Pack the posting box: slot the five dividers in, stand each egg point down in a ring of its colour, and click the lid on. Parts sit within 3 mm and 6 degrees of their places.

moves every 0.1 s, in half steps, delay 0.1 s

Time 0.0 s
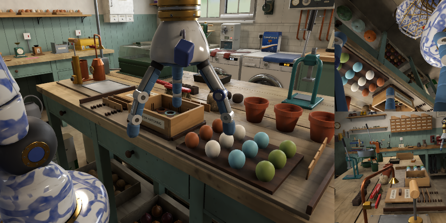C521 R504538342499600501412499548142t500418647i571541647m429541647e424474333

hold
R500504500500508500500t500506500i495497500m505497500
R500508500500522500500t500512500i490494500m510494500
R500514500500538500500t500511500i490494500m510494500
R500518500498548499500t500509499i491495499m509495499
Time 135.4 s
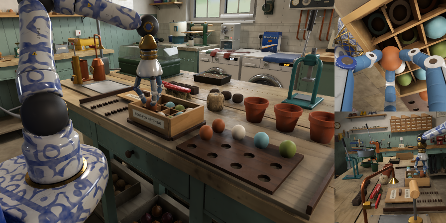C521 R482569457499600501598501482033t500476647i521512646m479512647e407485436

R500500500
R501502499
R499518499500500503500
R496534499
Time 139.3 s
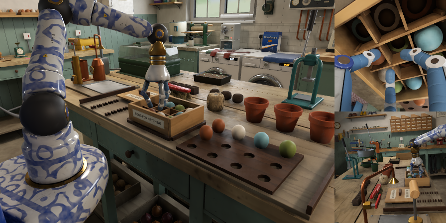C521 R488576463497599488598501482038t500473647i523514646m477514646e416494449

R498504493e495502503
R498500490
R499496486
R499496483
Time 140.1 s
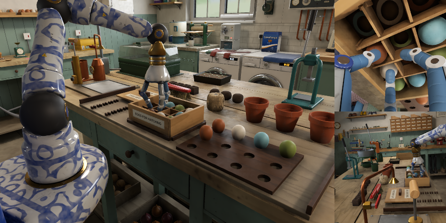C521 R488575459496599488598501482038t500474646i523514646m477514646e415492447

R500502500
R500500503
R500496503t500499501
R497488503
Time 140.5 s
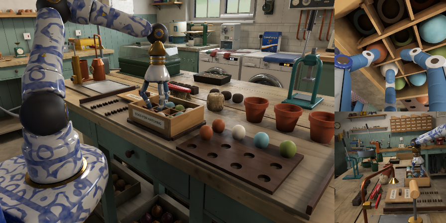C521 R488575459496599488598501482039t500472647i523514646m477514646e414492447

R493480502t500501500
R487478502
R485482502
R487490502
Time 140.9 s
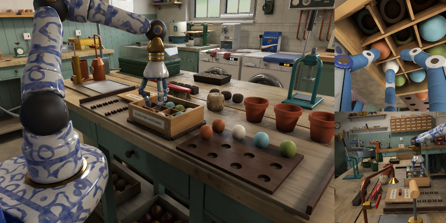C521 R486571459497599488598501482039t500472647i523514646m477514646e412491445

hold
hold
hold
hold
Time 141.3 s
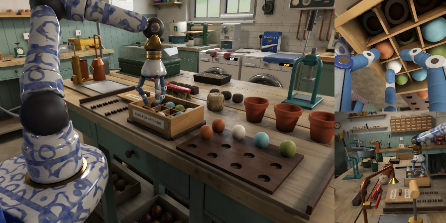C521 R485571459497599488598501482039t500472647i523514646m477514646e412490444

hold
hold
hold
hold
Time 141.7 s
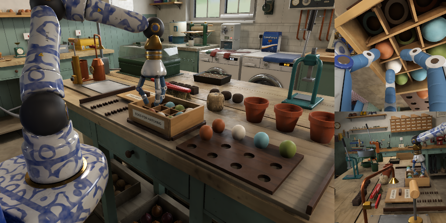C521 R485571459497599488598501482039t500472647i523514646m477514646e412490444

hold
hold
hold
R523490486501506499500t500498499i503501500m497501500
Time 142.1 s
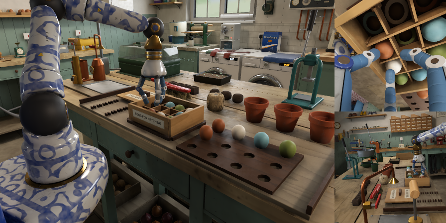C521 R485571459497599488598501482039t500472647i523514646m477514646e412490444

R552480469504514498500t500492499i508504500m493504500
R584484449506524500500t500491500i508504500m492505500e566502508
R601492438508532500500e586510512
R611500433510538498500i503502500e600516512
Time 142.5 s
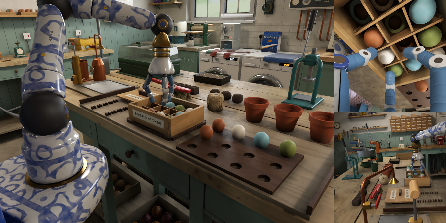C521 R497568452496600491595501470054t500465646i530517646m470517646e424491446

R612504429510540498500e606520504
R612506429508540500500e612526498
R614508430508540500500e617532489
R614510430508538500500e618536479
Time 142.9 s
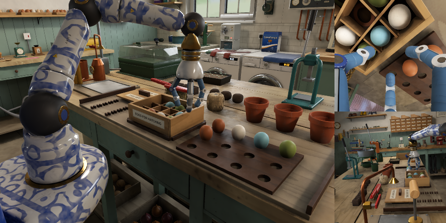C521 R521568438494600499583504444058t500463647i532518646m468519646e448496445

R612510432508538500500e617542468
R612510432510540501500e618548455
R612512432509540502500e619554443
R614512430509540502500e616558427
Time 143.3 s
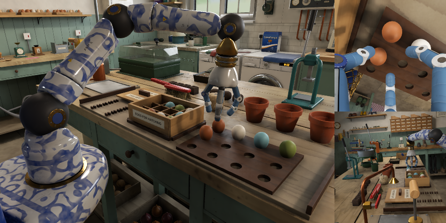C521 R544570425493600507564510424058t500463647i532519646m468519646e473506436

R608514433509538502500e608562412
R589514446509528502500e585558415
R563514463506516500500e561546431
R534508483504508498500
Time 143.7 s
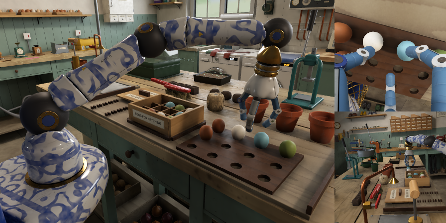C521 R565572412492599513544515412058t500463647i532519646m468519646e492518419

hold
hold
hold
hold
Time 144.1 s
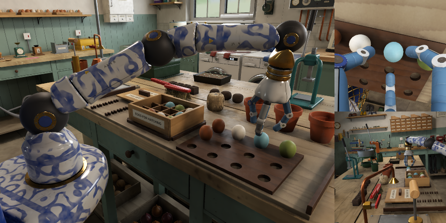C521 R567573411493599514543516411058t500463647i532519646m468519646e493519418

hold
hold
R501498501
hold
hold
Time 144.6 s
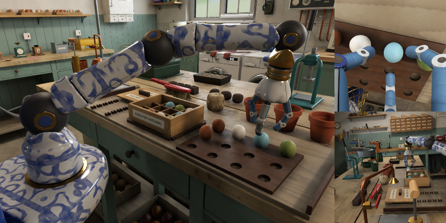C521 R568573411493599514543516411058t500463647i532519646m468519646e493519417

hold
R500516497t500505500i496498500m504498500
R498532496
R500538497t500505500i496498500m504498500
R500532500t500505500i496497500m504498500
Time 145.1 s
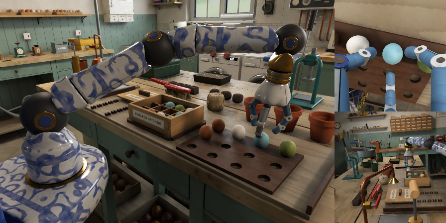C521 R567577411493599515543516411050t500468647i529517646m471517646e493521419

R500520500t500505500i496497500m504498500
Rt500505500i496497500m504497500
Rt500505500i496498500m503497500
Rt500505500i496498500m503498500
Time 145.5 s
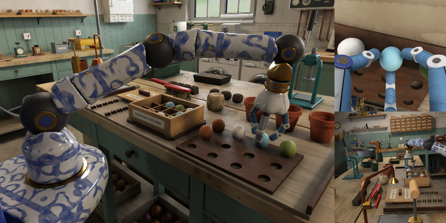C521 R568581411493599515543516411039t500474647i524514646m476514646e493521419

Rt500505500i496498500m504498500
Rt500503500i500501500m504498500
Rt500503499i496498499m503498499
Rt500505497i492495496m506496497
Rt500503498i494496498m504497498
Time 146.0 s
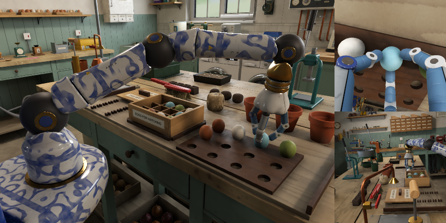C521 R568581411493599514543516411034t500477647i523513647m478513647e493521419

hold
R500496500i496497499
R499476501
R490450505500498500500
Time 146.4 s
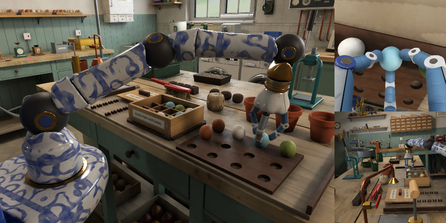C521 R568579411493599514543516411034t500477646i522513647m478513646e493521419

R464432522499486499500
R434428540497472500500e442442550
R410438559497464500500t500504499i494497498m505498498e420436568
R397456564497462500500t500505498i494496497m506497497e405434570
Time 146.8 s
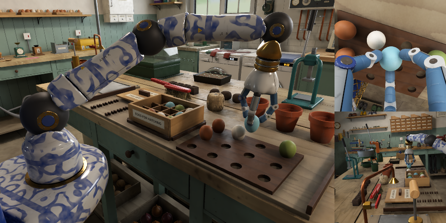C521 R556566418492599512557515419034t500477646i522513647m478513646e482510427

R392472567499462501500i493496497e396438562
R388480568499462501500e392442551
R388486568499462501500e392448540
R386488570499462501500e391452526
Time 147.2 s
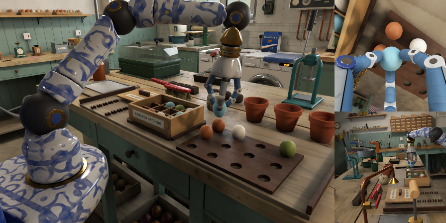C521 R533561431490599510576514437033t500477646i522512646m478513646e460497438

R388492568497460503500e393458514
R388496568499460504500e397462504
R386500570500462503500e402464495
R386500570500462503500e404468487
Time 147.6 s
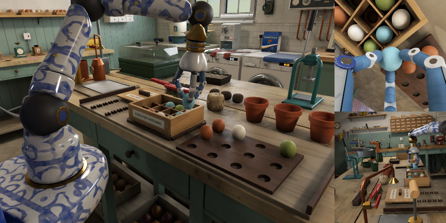C521 R509561445487599506591514460033t500477646i522512646m478513646e437488440

R388502568500462503500e413474481
R389508570502462504500e421480477
R389516570502462504500e431484478
R393522565502464504500e439490481
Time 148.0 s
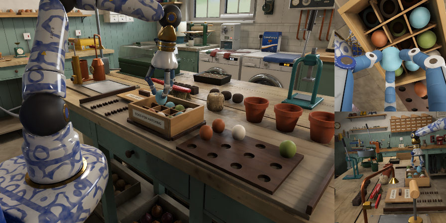C521 R486562459485599503598516486033t500477646i522512646m478513646e420483435

R419530548502474504500
R448536531500484503500
R477526514
hold
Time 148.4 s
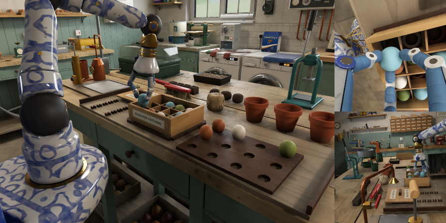C521 R473569466483599501599517499033t500477646i522512646m478513646e413484434

hold
hold
R499516499503500500500
R496532496
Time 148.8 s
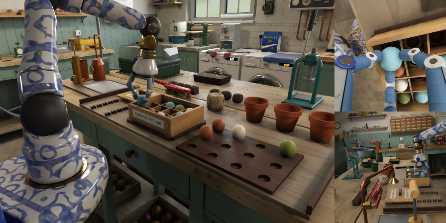C521 R473570466483599501599517499033t500477646i522512646m478513646e414483434

R497536497501500499500
R499528499
R499516499m505496498
R501504499
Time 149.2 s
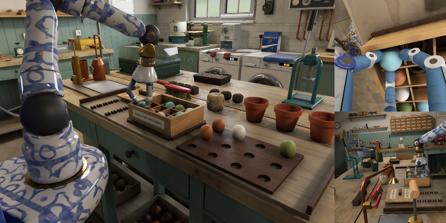C521 R473576466483599502599517500033t500477646i522512646m478513646e414484436

hold
hold
Rt500503499i496497498m503498499
Rt500501500i499499500m501499500
Rt500499500i501500500m499500500
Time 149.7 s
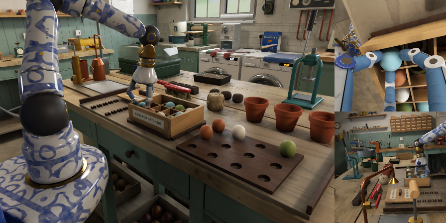C521 R473576466484599502599516500034t500477646i522513646m477512646e414484436

Rt500499500i501501500m499501500
Ri501501500
Rt500497500
Rm501500500
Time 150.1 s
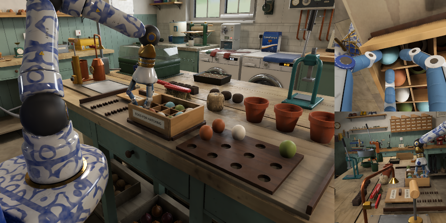C521 R473576466484599502599516500037t500474647i523513647m476513646e414484436

hold
R500498500m500500501
R500486500
R500472500
R500466500
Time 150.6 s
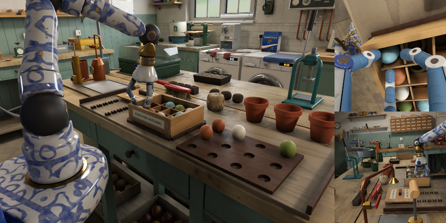C521 R473573466484599502599516499038t500473646i523514647m476513647e414483434

R499470501
R500480500
hold
hold
